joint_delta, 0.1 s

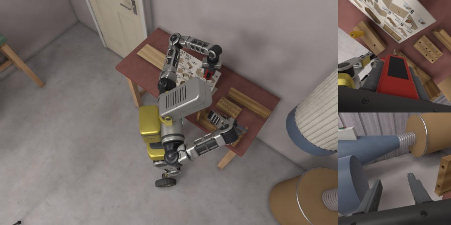R joints 114 -10 -133 104 -123 100 -123, 497 -59 266, 84 -48 -26, -23 12 -97, 50. L joints 132 70 -101 117 116 -110 123, 330 308 398, -2 2 -100, 96 -29 -2, 42. Torso joints 476. Base. Camera 15 -509 1580, 3 43 -90, 100 -10 -2

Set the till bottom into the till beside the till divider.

R501502499502499499501500 L500499501500500500498490 B458501469
